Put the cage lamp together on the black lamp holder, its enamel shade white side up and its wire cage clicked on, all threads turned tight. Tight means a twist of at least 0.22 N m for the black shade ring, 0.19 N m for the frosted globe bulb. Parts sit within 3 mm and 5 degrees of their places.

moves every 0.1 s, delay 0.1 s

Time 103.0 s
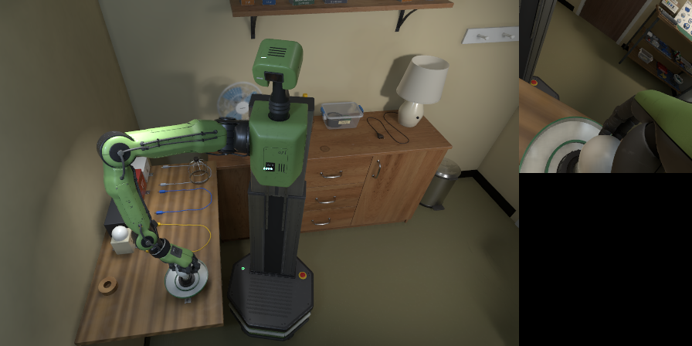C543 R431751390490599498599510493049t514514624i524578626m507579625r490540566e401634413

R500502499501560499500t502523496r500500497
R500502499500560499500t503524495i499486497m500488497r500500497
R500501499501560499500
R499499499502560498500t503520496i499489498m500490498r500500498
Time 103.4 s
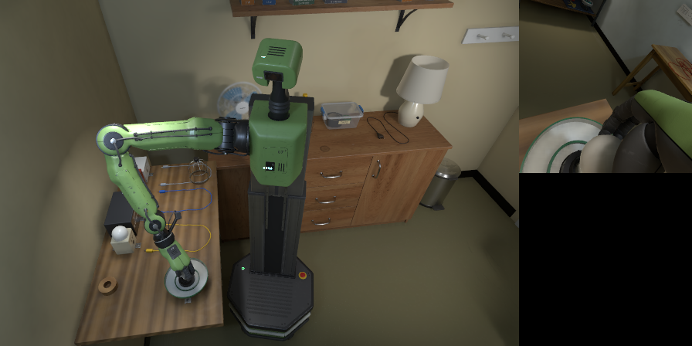C543 R431752390494599508561510421046t513516624i524577625m506578625r490540562e392639430

R499498500502555498500t502508499i499495499m500496499r500500501
R499498500502548499500t500499500i500501500m499500500
R500498500501520500500t500498500i500501500m500501500
R502499500499485500500t499496500i499502500m500502500
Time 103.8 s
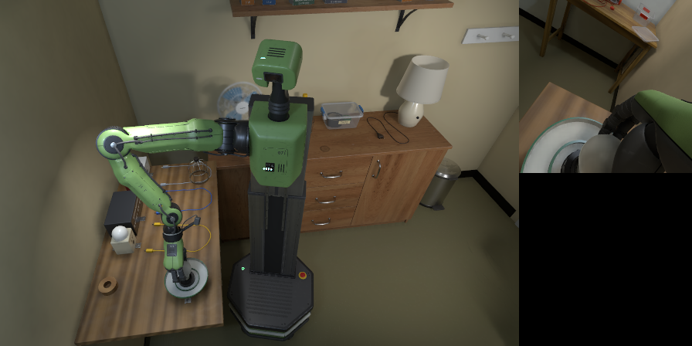C543 R431751390503599513494513401049t513515624i525579625m506580625r490540562e393640428

R502501501497459501500
R500503502497446502500
R501503500498441501500
R502500499499439500500
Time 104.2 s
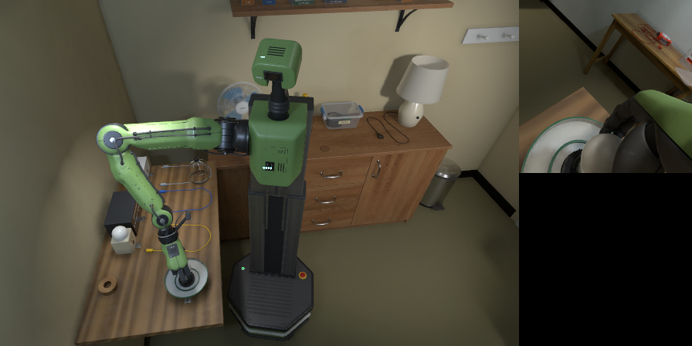C543 R431752390495599509549511414054t513512624i524582625m506582625r490540562e391641434

R502498499500439500500
R501497501499440501500t502502500i500499500r500500504
R500498503496444500500t502506500i500495500m500495500
R500500503493450497500
